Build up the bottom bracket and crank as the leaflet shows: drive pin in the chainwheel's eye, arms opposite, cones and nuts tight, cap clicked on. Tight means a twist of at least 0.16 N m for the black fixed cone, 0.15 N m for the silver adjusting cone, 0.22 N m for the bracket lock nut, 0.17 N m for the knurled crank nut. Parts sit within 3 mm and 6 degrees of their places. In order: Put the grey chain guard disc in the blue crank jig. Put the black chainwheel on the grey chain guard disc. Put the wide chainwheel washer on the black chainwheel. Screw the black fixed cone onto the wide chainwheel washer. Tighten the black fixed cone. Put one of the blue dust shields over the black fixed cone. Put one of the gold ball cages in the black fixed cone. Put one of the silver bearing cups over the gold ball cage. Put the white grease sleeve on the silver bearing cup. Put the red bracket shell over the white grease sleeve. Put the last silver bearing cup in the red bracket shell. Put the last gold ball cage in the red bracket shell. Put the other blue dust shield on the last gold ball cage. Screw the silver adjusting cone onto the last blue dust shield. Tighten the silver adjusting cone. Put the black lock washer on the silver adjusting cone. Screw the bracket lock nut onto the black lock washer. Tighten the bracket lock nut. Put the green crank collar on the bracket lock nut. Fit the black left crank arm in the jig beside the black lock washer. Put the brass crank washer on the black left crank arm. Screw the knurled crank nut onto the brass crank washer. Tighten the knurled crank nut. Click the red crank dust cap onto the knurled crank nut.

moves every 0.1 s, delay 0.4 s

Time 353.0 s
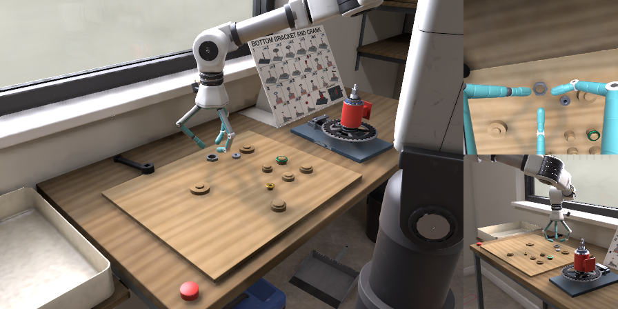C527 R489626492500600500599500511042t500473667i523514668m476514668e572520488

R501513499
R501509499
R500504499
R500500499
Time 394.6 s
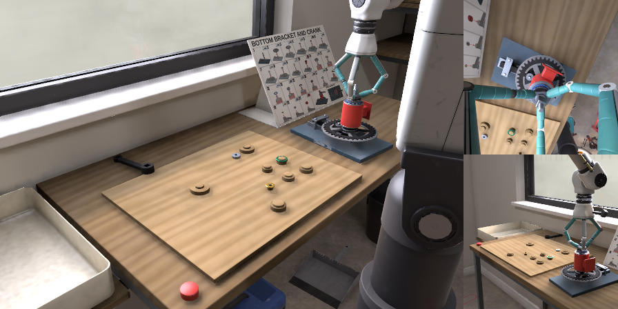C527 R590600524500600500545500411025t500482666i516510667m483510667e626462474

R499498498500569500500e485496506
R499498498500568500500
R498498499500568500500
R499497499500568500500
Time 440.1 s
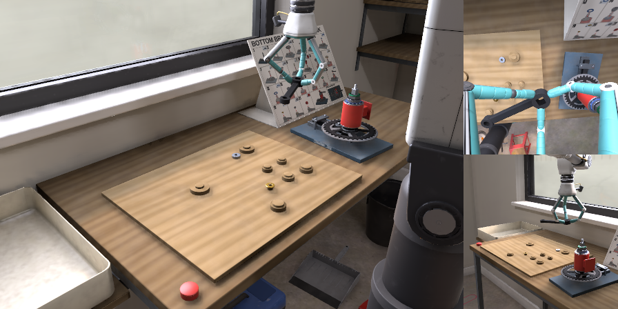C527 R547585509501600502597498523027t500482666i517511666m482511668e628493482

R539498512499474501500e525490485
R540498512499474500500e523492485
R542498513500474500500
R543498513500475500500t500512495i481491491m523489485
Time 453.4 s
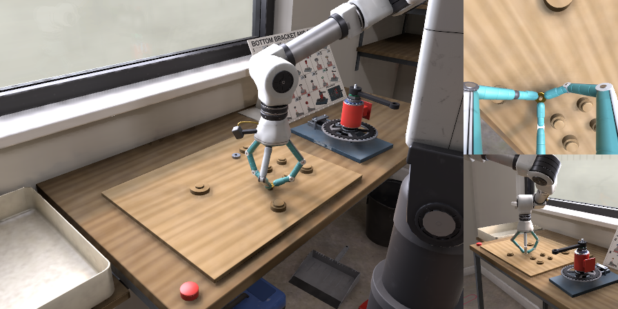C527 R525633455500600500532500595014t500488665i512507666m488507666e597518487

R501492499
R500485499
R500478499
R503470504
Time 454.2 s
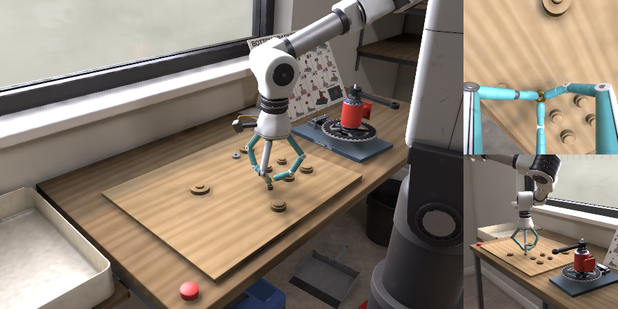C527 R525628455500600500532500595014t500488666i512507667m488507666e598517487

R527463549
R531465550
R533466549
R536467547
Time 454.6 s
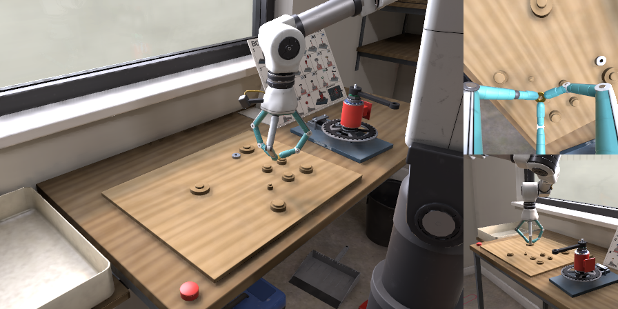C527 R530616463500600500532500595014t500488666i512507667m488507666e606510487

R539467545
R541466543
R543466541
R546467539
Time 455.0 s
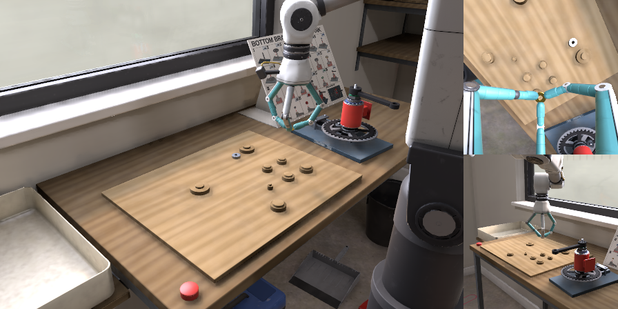C527 R540605480500600500532500595014t500488666i512507667m488507666e621500485

R548470538e537481478
R550477538
R551485539
R553492540
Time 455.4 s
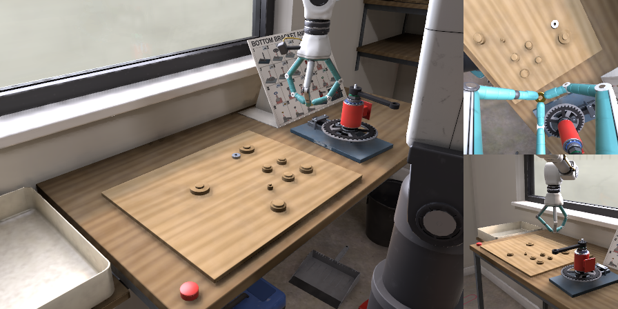C527 R554594495500600500532500595014t500488666i512507667m488507666e634491479

R553497541
R552500540
R548501536e512497490
R539501529
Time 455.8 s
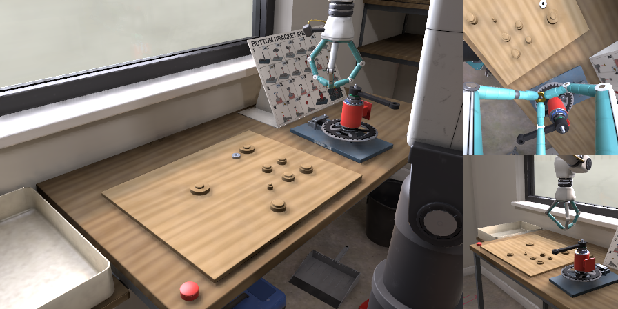C527 R570587507500600499532501595014t500488666i512507667m488507666e645485472

R528500521
R517499512
R508499505501500499500
hold
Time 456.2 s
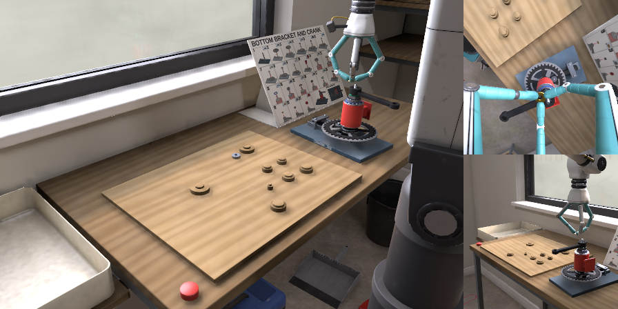C527 R586587519500600499532501595014t500488666i512507667m488507666e651482467

hold
hold
R495502497
R492506496
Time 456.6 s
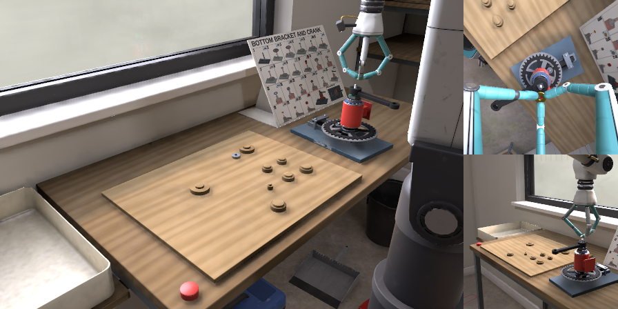C527 R593588525500600500532500595014t500488666i512507667m488507666e652482466

R491510496
R493511497500501500500
R496508498500508501500
R499504498500515501500
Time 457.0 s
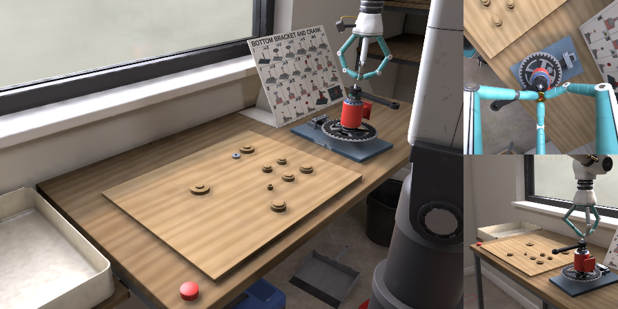C527 R593588525500600500532500595014t500488666i512507667m488507666e652482466

R500501498500521500500
R501501498500524500500
R500501498500525500500
R500500498500525500500
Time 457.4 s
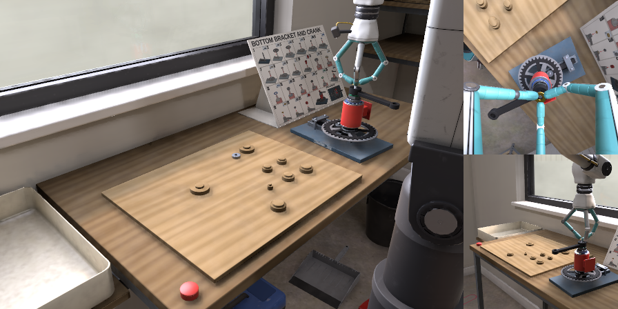C527 R590592524500600500536500593014t500488666i512507667m488507666e650483468

R500499498500525500500
R500499498500525500500
R500500498500525500500
R500500498501524500500e499503501
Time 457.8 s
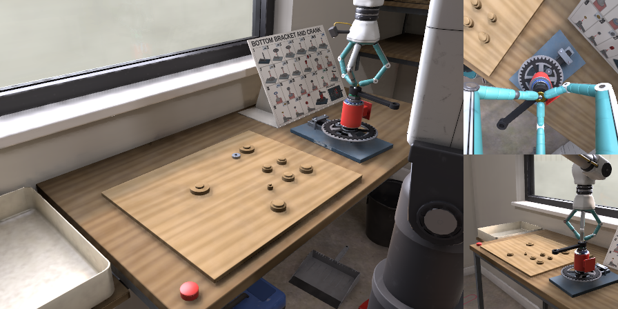C527 R590592524500600500560500580014t500488666i512506667m488507666e650482468

R500500498501524500500
R500500498500523500500
R500500498500517500500
R500502498
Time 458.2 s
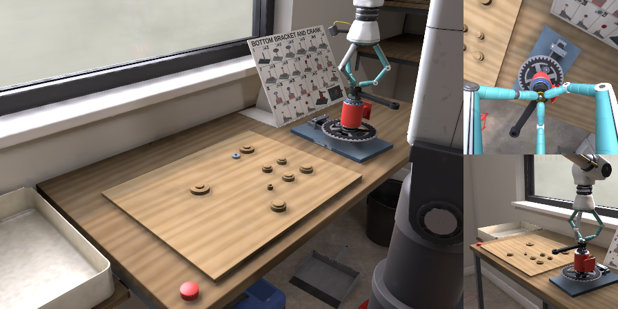C527 R590593524500600500578500563014t500488666i512507667m488507666e650482468

R500502498
R500502498
R500501498
hold
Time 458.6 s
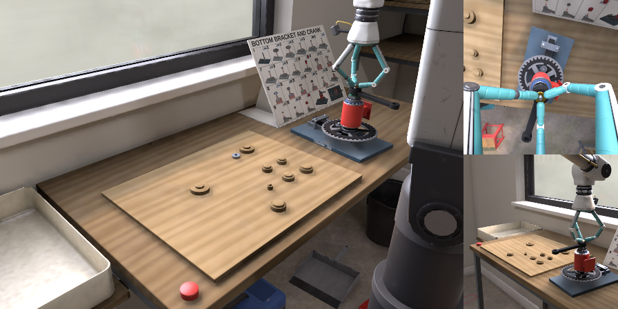C527 R590593524500600500592500540014t500488666i512507667m488507666e650482468

hold
hold
R500499499
hold
hold
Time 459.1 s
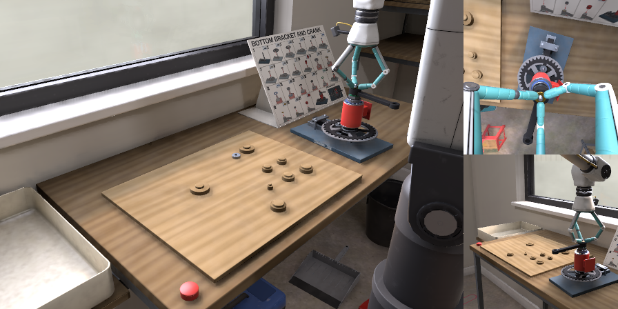C527 R590594524500600500592500538014t500488666i512507667m488507666e650482468

hold
Ri497499498
Rt500498500i500501499m500501500
Rt500493501i504503500m496503501
Rt500491502i506504501m494504501
Rt500492502m494503501
Rt500494502i504502501
R500497498t500498500m499500500
R500492498t500501500
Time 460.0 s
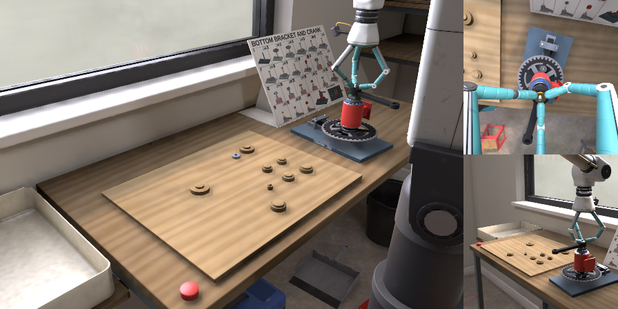C527 R591594524500600500592500539020t500484666i514508666m486508667e649482468

R500487498
R500484497i499500500
R500485497
R500490498
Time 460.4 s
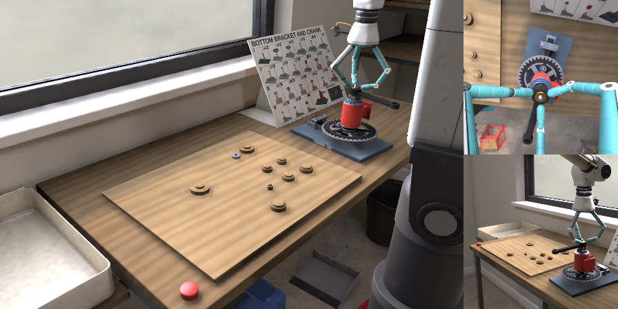C527 R590594524500600500592500539031t500478668i519511667m482510667e650482468

hold
hold
hold
R494491496t500498500i501500500m499501500
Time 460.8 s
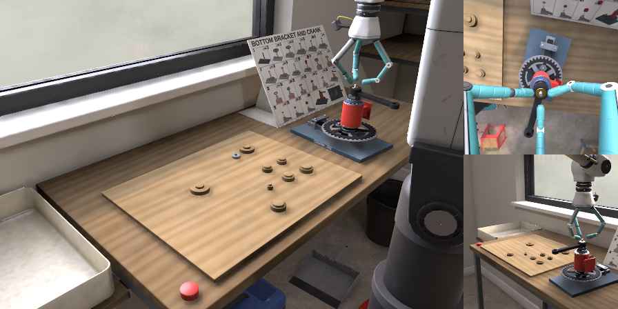C527 R591589524500600500592500538029t500479668i518511667m482510667e651481467

R486485493
R468486487500497500500t500499500
R452495482500495500500
R441508477500492500500
R437518476500490500500
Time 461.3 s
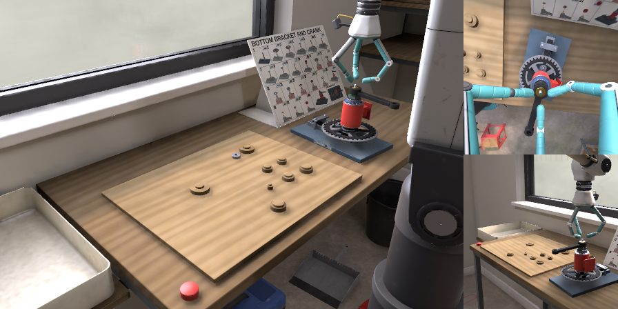C527 R590588524500600500592500538030t500479668i518511667m482511667e651481467

R437525476500488500500
R438529476500488500500
R438531476500487500500
R438530476500486500500
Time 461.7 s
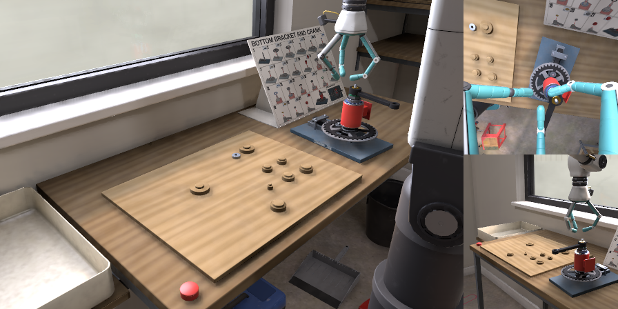C527 R577586519500600500590500543032t500478668i519511667m481511667e646483471

R438529476500486500500
R437527475500486501500
R437527475500487501500e448527514
R437527475501487501500e444525512
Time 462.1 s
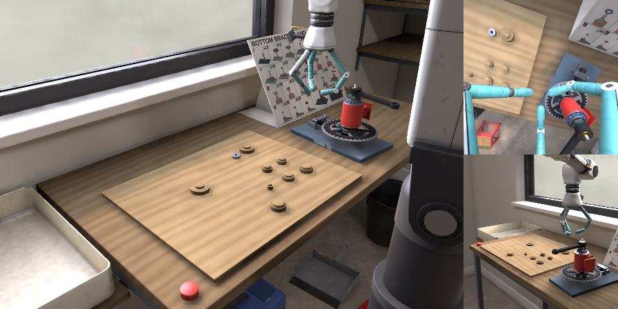C527 R557596512500600500584500555032t500478668i519511667m481511667e633492480

R438528475501488501500e442524509
R439528476501489500500e442526505
R444530478501491500500
R451531480501493500500
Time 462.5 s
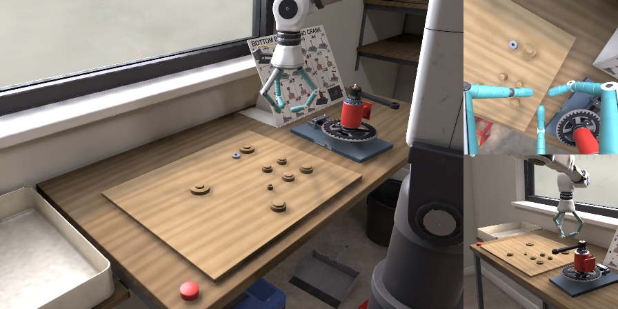C527 R536606505500600499574500567032t500478668i519511667m481511667e617502486

R466531485
R481527491
R492518495
R498508498500500501500
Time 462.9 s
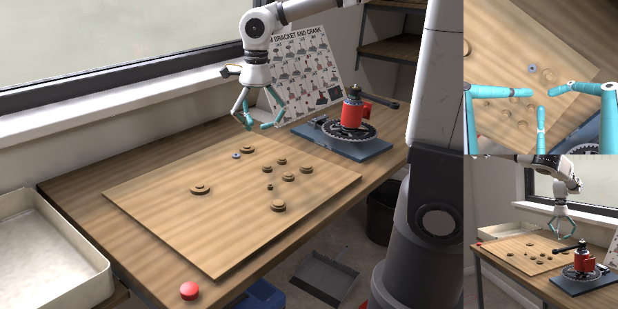C527 R515615498501600500565500576032t500478668i519511667m481511667e597510489

R500502498
hold
hold
hold
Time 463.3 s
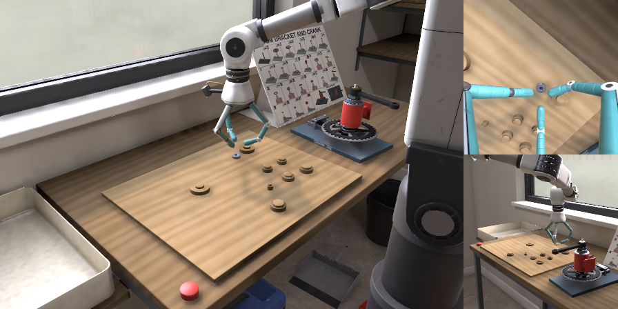C527 R506625495501600500562499578032t500478668i519511667m481511667e587516488

R499503499500503500500
R499508500500506500500
R498513501500507500500
R498515501
R499516500500503500500
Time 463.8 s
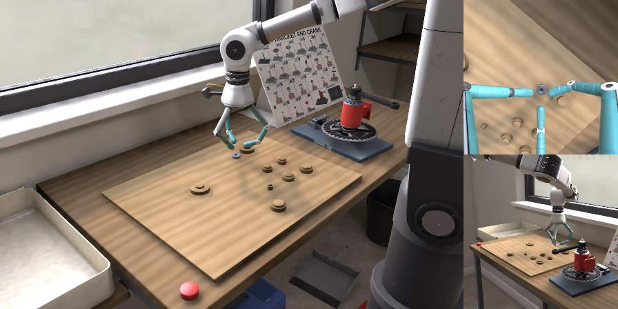C527 R506626495500600500562500578032t500478668i519511667m481511667e587517488

R500516499
R500511498
hold
hold
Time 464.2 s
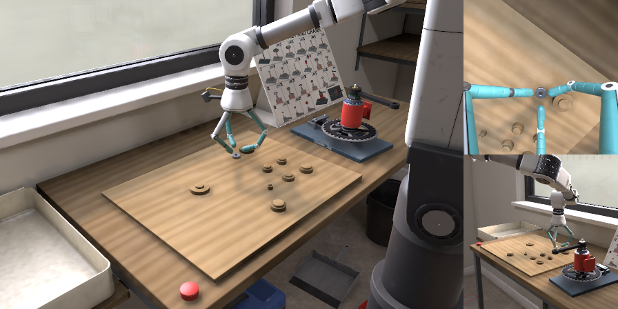C527 R505629495500600500566500575032t500478668i519511667m481511667e585519487

hold
Rt500503500i498499500m502499500
Rt500505500i496498500m504497500
Rt500505500i496498500
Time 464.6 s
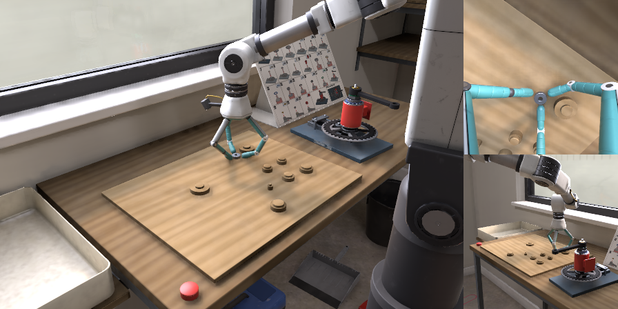C527 R505634496500600499568500574032t500478668i519511667m481511667e584521486

Rt500505500i496498500m504498500
Rt500505500i496497500m504498500
Rt500500499i496497500m501500500
R501499499t500503498i496498498m504498498
Rt500507496i493496495m508495495
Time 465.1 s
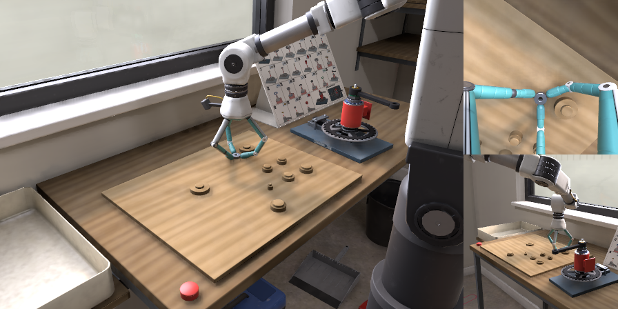C527 R505634495500600499568500574023t500482668i515509667m484509667e584521486

Rt500508496i493496495
hold
Rt500506497
hold
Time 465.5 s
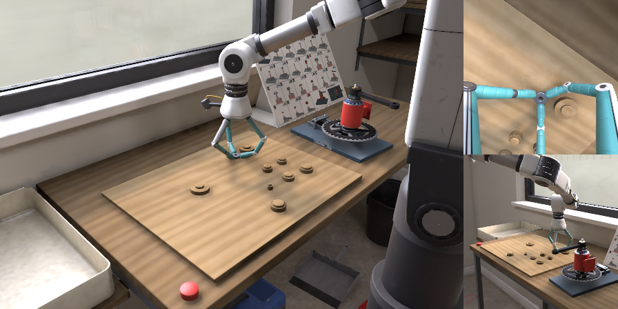C527 R505634496500600500568500574020t500484667i513508668m485509668e584521486

hold
R500491499
R500484499
R502472499
R506464500
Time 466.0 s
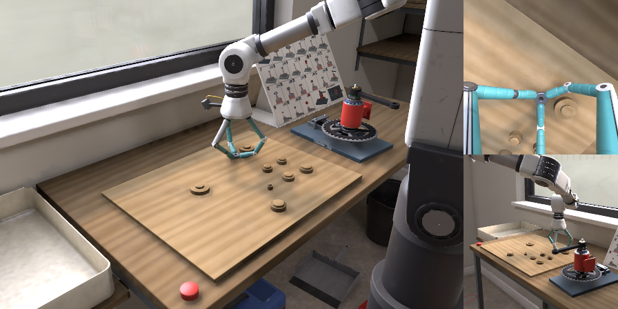C527 R505635496500600500568500574018t500485667i513508667m486508667e584521486

R517459504500498500500
R529458509500495500500
R540458514500491500500
R548459516500487500500
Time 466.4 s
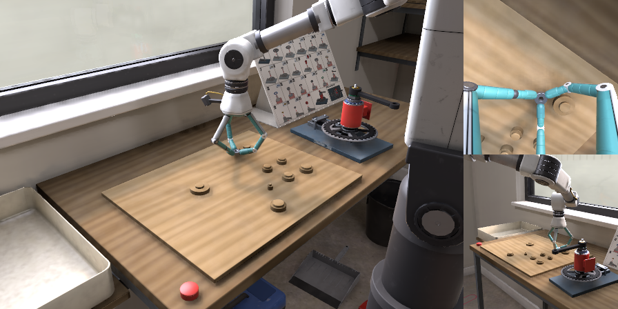C527 R505631496500600500568500574018t500485667i513508667m486508667e585519487

R552459518500484500500
R554461518500482500500t500505498i492495495
R555462518500481500500
R555463518500480499500
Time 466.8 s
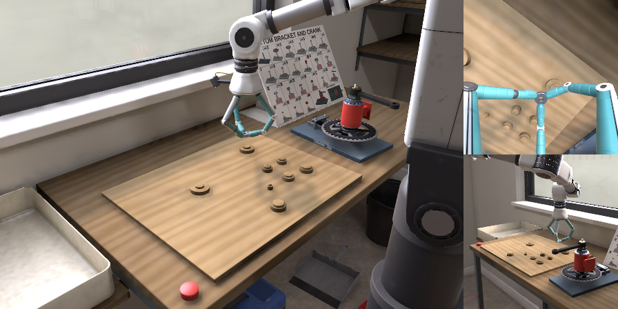C527 R511619498500600500565500576018t500485667i513508667m486508667e595512488

R555462519500479499500
R555462518500478499500t500506497m508496496
R555463518500478500500
R556466519500479500500t500507496i490495494m509495495
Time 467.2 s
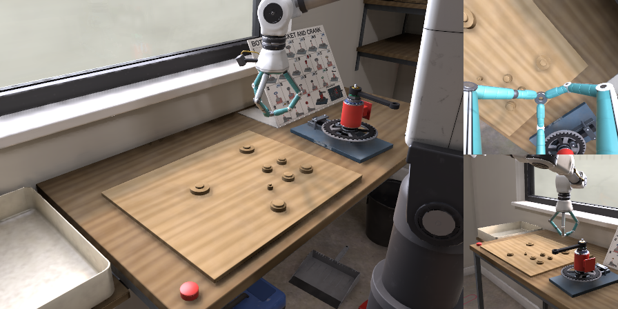C527 R530605505499600500548500588018t500485667i513508667m486508667e613502487

R559474520500479500500t500508496i489494493m510494494
R561483521499480499500m511494494
R563491522500481499500e533484479
R563496522500482499500e530487479
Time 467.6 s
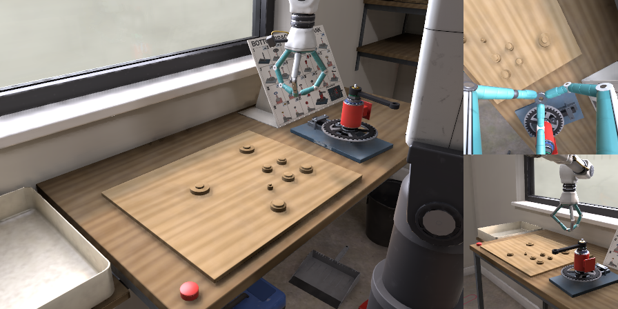C527 R548593511500600501525500597018t500485667i513508667m486508667e629494482

R561499521500484500500t500506497i490495494m509495495
R557500519500487500500t500505498i492496495m507496496
R547500516500490500500
R535500511
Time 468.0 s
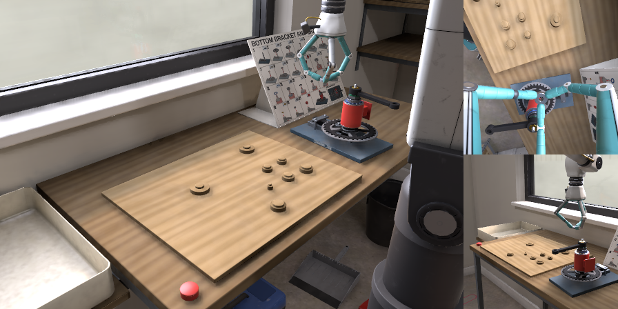C527 R568586518500600500502500600018t500486666i513508667m486508667e642486474

R520500506501496499500t500505498
hold
R503499499
R500498498500500500500
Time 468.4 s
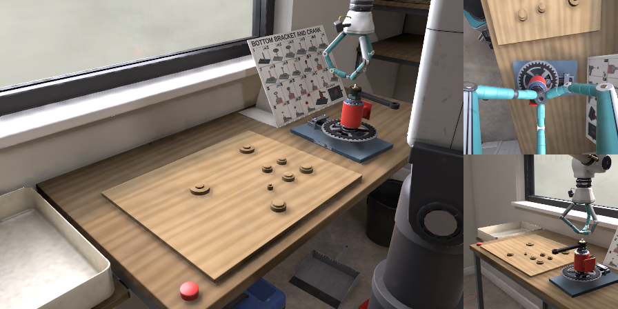C527 R587587524500600500486500599018t500485667i513508667m486508667e650482468

R500498498
hold
hold
R497502495
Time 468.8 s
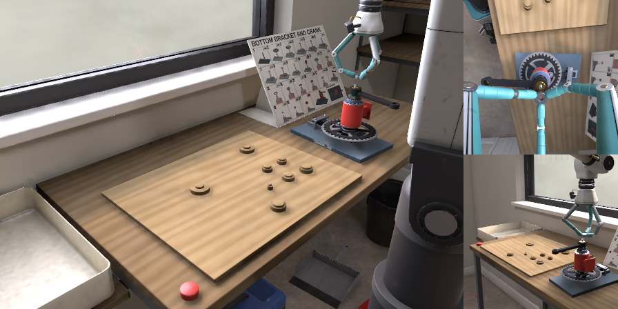C527 R593587526500600500483500598018t500485667i513508667m486508667e651481467

R494505493
R493509492
R494509493500501500500
R496507495500508500500
R498503497500516500500
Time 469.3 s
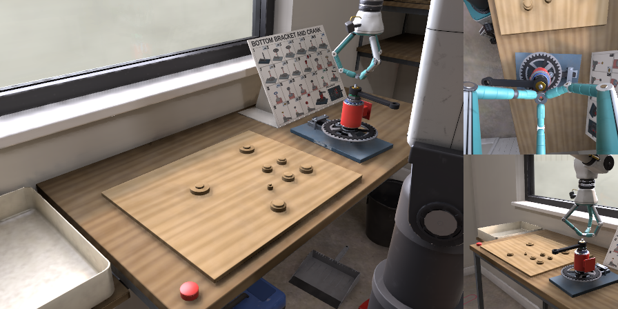C527 R593587526500600500483500599018t500485667i513508667m486508667e651481466

R499501498500522500500
R500500498500524500500
R500500498500525500500
R500500498500525500500
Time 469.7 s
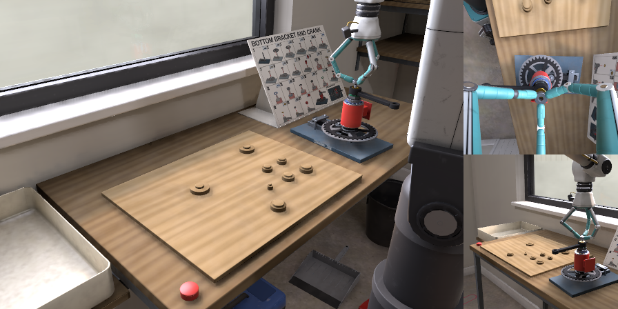C527 R591590524500600500485500599018t500485667i513508667m486508667e650482467

R500499498500525500500e499503501
R500499498500525500500
R500499498500525500500
R500500498500525500500
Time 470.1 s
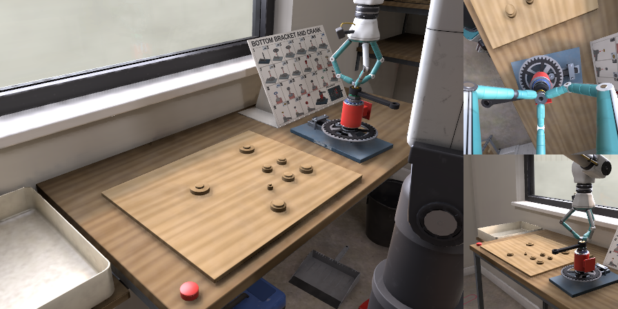C527 R590591524500600500511500599018t500485667i513508667m486508667e650482468

R500500498501525500500
R500501498501525500500
R500500498501525500500
R500500498500525500500
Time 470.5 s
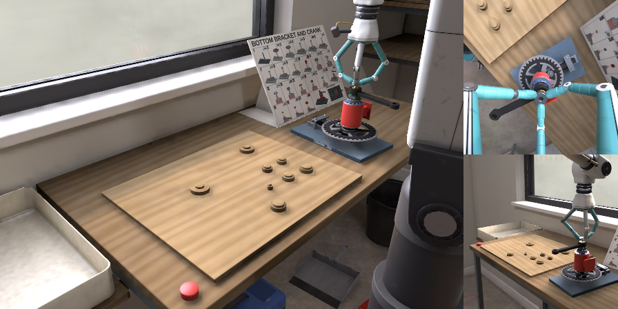C527 R590591524500600500539500592018t500485667i513508667m486508667e650482468

R500500498500525500500
R500501498500523500500
R500500498500517500500t500506497i489496494m507495496e500506501
Rt500507496i488495494m508494496
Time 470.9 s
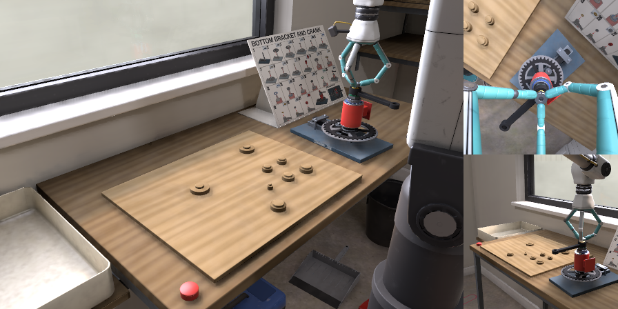C527 R590592524500600500564500577018t500485667i514508667m487508667e650481468

Rt500508496i487495493m509493495
R500500498
hold
hold
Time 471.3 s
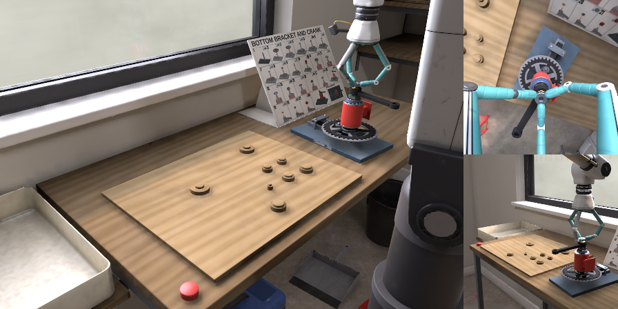C527 R590592524500600500580500560018t500485667i514508666m487508666e650481468

R500499499500506500500t500513492i481491488m516490491
R500499499500515500500t500519487i475487482m522486485
R500498499500533500500t500519487i474487482m523486484
R500498499500549501500t500515492i478490487m518488489
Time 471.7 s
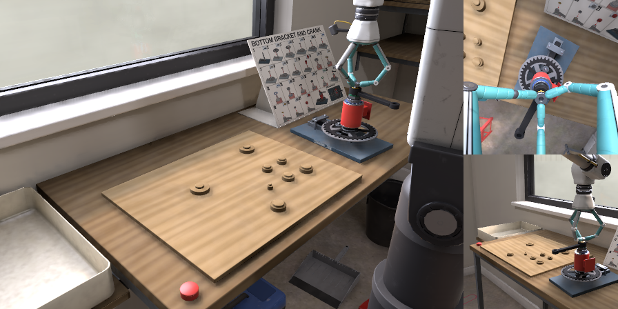C527 R590592524500600500583500555018t500486667i514508666m487508666e650482468

R500498499500561501500t500512494i480491489m516489491
R500498499500566501500
R500498499500567500500t500515491i478490486m518488488
R500498499500567500500t500517490i476488484m521487487e498503502
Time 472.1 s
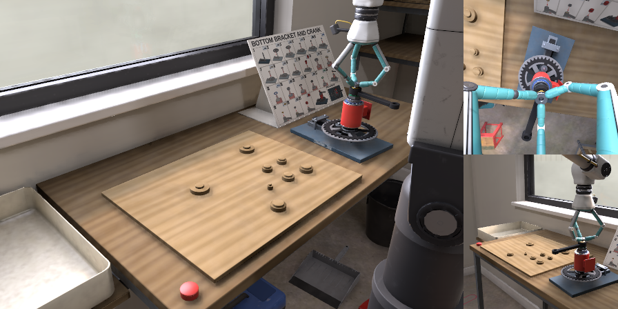C527 R590592524501600500591500542018t500486665i514508666m487508666e650482468

R500498499500567500500t500519488i473487482m523485485
R501498499500568500500
R501498498500568500500m523485484
R501498498500568500500
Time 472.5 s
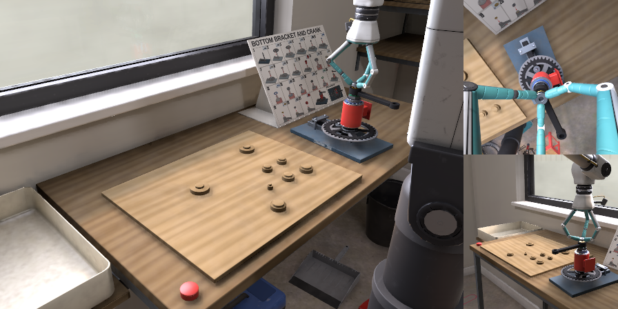C527 R590592524500600500593500464018t500486666i514508666m487508666e649481468

R501498498500568500500
R501498498501568500500e499501501
R500498498501568500500
R500498498501567500500
